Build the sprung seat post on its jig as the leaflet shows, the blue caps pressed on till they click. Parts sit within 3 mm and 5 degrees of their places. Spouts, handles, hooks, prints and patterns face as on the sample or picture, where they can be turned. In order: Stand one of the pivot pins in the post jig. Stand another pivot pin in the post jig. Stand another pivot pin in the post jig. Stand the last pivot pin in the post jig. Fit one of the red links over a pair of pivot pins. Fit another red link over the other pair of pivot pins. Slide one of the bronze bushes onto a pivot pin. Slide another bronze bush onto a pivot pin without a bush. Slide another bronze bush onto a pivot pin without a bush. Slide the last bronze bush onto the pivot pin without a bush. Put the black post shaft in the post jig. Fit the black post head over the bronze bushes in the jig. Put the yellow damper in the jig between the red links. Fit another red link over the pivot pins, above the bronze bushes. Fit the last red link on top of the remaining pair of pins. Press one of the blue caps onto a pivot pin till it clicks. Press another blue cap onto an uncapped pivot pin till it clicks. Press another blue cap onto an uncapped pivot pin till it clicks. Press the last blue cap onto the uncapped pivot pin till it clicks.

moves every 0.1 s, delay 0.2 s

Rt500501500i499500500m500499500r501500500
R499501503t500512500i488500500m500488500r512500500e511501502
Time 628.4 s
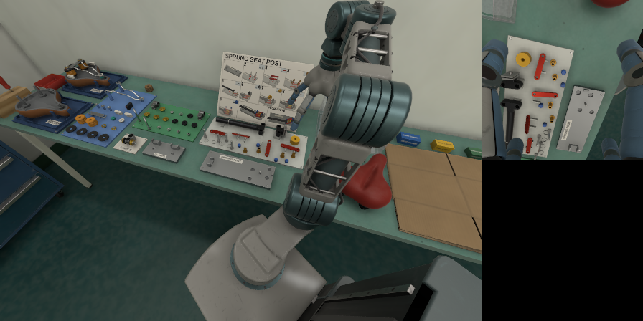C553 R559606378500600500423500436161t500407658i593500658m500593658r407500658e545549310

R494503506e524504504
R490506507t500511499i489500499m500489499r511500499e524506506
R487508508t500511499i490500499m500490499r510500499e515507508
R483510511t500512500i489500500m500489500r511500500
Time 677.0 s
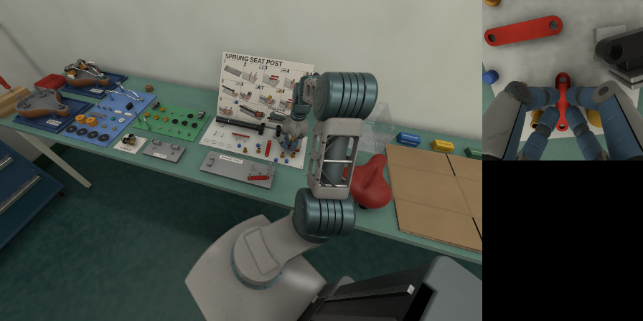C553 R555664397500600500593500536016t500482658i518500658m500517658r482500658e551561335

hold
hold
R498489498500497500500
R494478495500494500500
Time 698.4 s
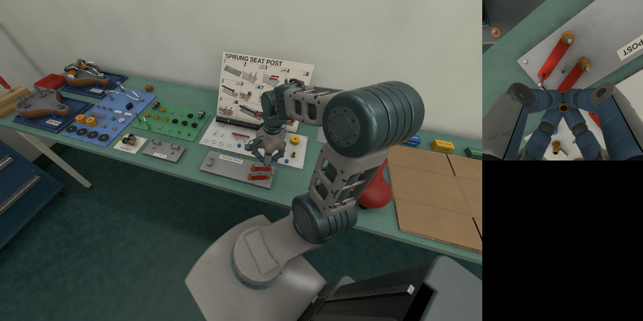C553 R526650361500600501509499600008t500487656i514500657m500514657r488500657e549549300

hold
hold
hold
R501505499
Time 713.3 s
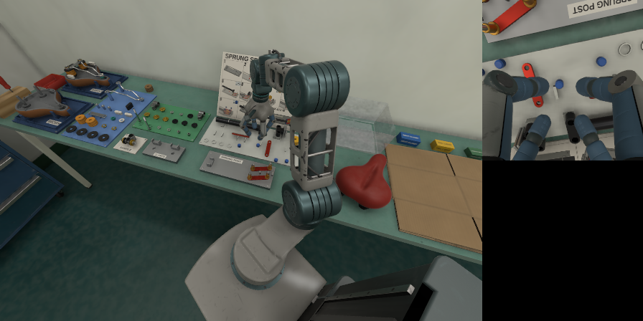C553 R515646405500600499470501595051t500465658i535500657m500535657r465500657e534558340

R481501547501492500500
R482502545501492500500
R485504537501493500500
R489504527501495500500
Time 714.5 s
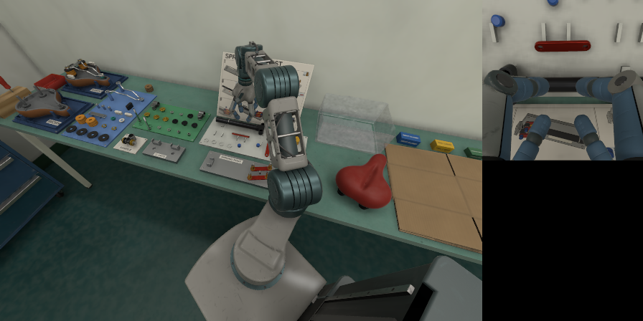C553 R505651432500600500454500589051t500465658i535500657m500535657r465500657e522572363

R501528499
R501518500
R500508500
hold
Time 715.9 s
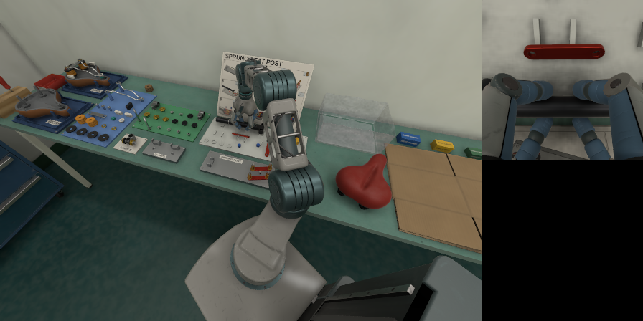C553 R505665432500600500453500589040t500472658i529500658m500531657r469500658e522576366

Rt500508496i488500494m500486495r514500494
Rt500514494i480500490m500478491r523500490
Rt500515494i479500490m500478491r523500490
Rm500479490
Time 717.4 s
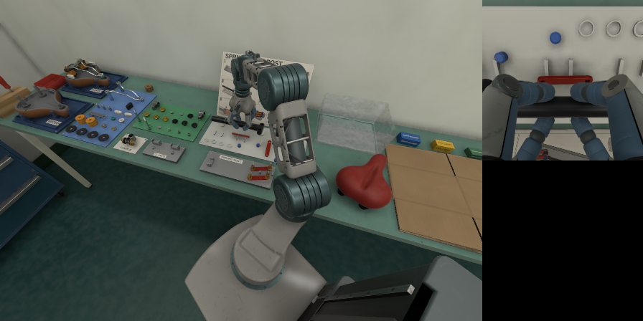C553 R500652414500600501454499589036t500474656i526500657m500529657r472500657e525563348

R487499446
R487499446
R488500447
R488500448498500501500
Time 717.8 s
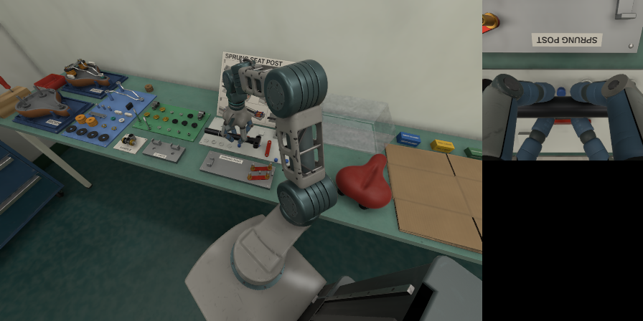C553 R496651394500600501454499589036t500474656i526500657m500529657r472500657e527557336

R490500456
R492499466
R495499481499500500500
hold
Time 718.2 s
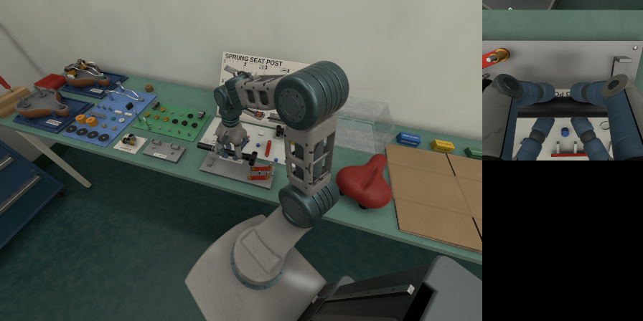C553 R490651371499600500454500589036t500474656i526500657m500529657r472500657e531552321

hold
hold
R500501499
R500503498
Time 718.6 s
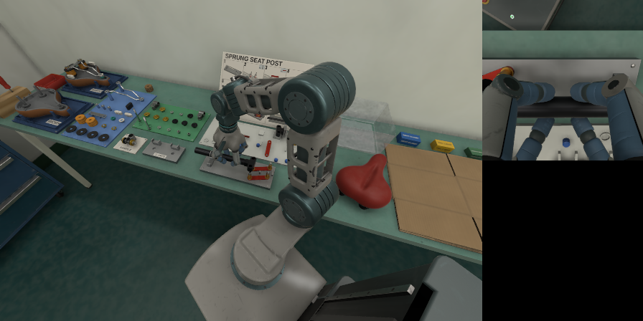C553 R490651368499600499454501589036t500474656i526500657m500529657r472500657e531552321

R500509499
R500514500
R500514500
R500511500
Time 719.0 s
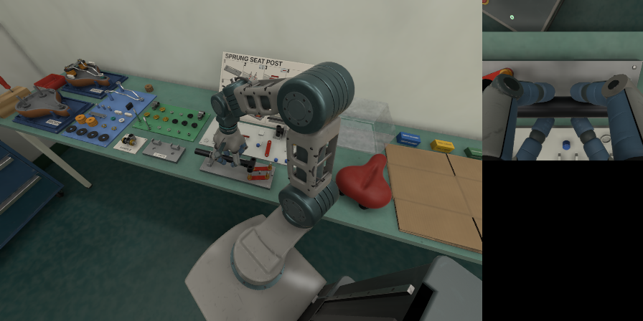C553 R490653367499600499454501589036t500474656i526500657m500529657r472500657e531552321

R500510500
R499509500
R499510500
R499511499500500501500e499505503
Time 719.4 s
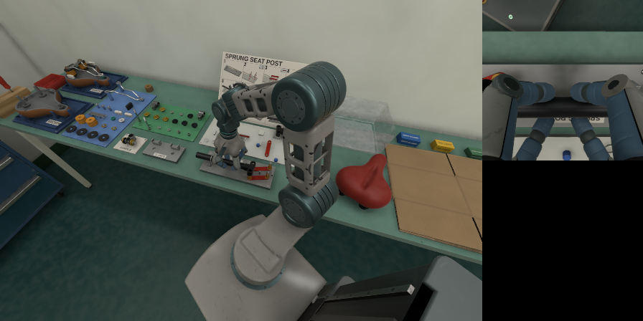C553 R490659367500600499454501589036t500474656i526500657m500529657r472500657e529553324

R499508500e500504502
Re501502501
hold
hold
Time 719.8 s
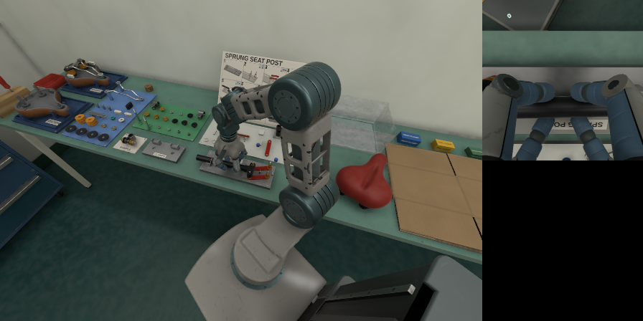C553 R489662368499600499454501589035t500474656i526500657m500528656r472500656e528554325

R500500500500500500500
hold
hold
hold
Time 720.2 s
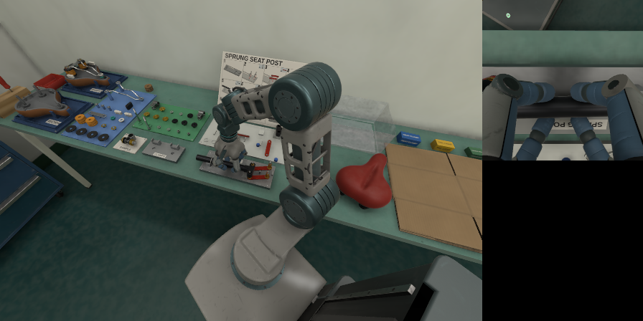C553 R489662368499600500454500589035t500474656i526500657m500528656r472500656e528554325

R500500500500500500500
hold
hold
hold
Rt500509497i485499493m499486494r515499494
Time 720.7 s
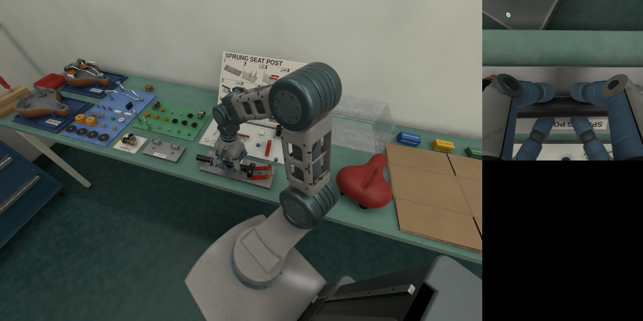C553 R489662368499600500453500588035t500474656i526500657m500528656r472500656e528553325

Rt500502499i496500498m500496498r504500498
Rt500499500i501500500m500501500r499500500
Rt500497500i503500500m500503500r497500500
hold
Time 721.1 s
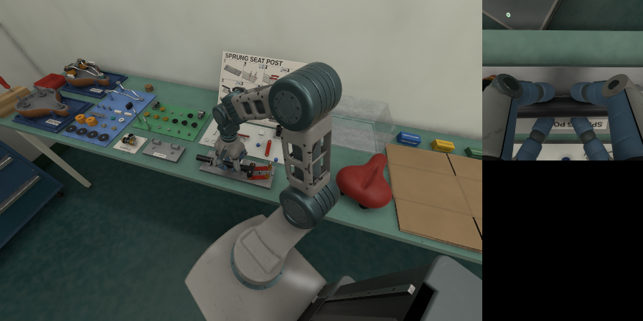C553 R489662368499600500453500589037t500473656i527500657m500529656r471500657e528553325

hold
R500497500
R501488501499502500500
R504478504499505500500m500499500r501500500
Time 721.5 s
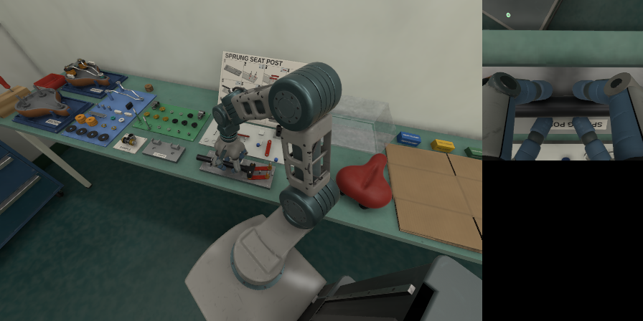C553 R489662368499600500454500589042t500470657i530500657m500531656r469500657e528554325

R514472512500507500500t500499500i502500500m500500501r499500500
R526471521500509500500t500498501i503500501m500501501
R534477528500511500500t500497501r498500501
R537485531500511499500
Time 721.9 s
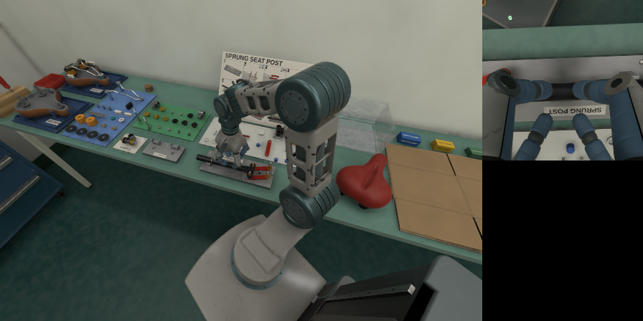C553 R494652371499600499461500592043t500470657i531500657m500531657r469500657e533552321

R539492532500511499500i501500500m500501500
R540495533500510499500
R540497533501510499500
R539498533501511499500
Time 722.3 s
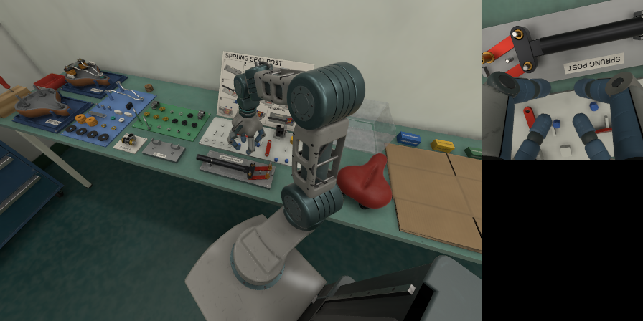C553 R510646384499600499476501597046t500467657i533500658m500532657r467500658e537553325

R539499532501511500500
R539500533501510500500e511511521
R540500533500510499500e511513523
R540500533500511499500e510513524
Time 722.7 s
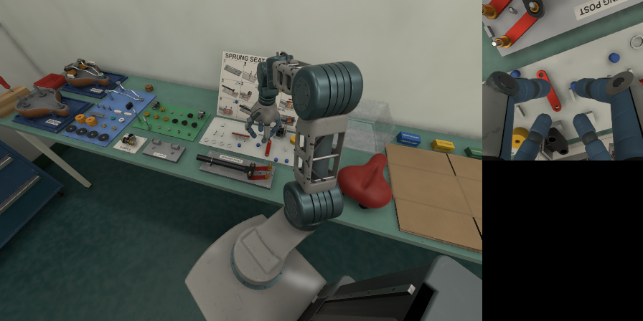C553 R524645397499600499490501599046t500467657i533500658m500533657r467500658e539555331

R539501533501511499500e510514525
R537501531501510499500
R532500526501508499500
R523500520501506500500
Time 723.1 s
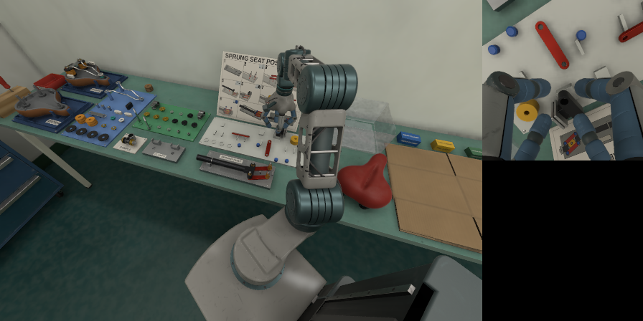C553 R542646411500600499505501600046t500467657i533500658m500533657r467500658e544561342

R512500510501504500500
R504500503
hold
hold
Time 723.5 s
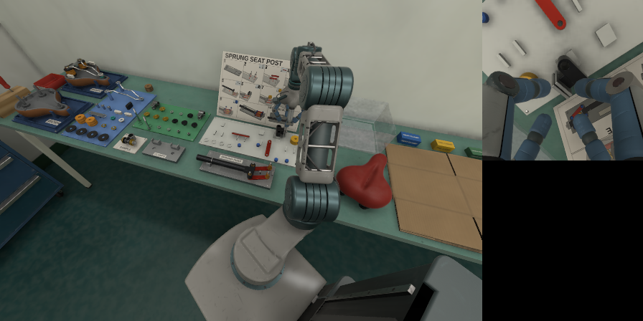C553 R552646419499600499515501599047t500467657i533500658m500533657r467500658e547565349

R500508502496500501500
R501516503491500502500
R500522503492500502500
R500522500495500501500
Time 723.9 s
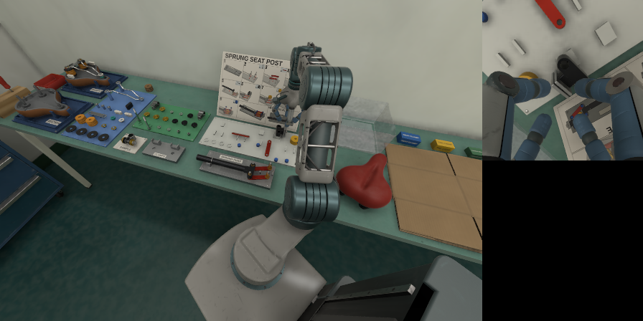C553 R552647420499600498515502599047t500467657i533500658m500533657r467500658e547566351

R500517498
R500512499
R500506499
R500502499
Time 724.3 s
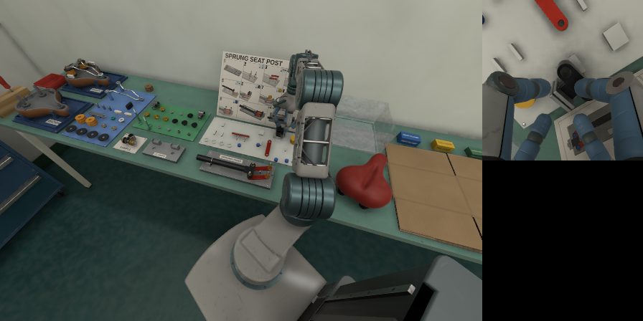C553 R552655420497599489515511598047t500467657i533500658m500533657r467500658e547571358

hold
hold
Rt500505500i495500500m500496500r505500500
hold
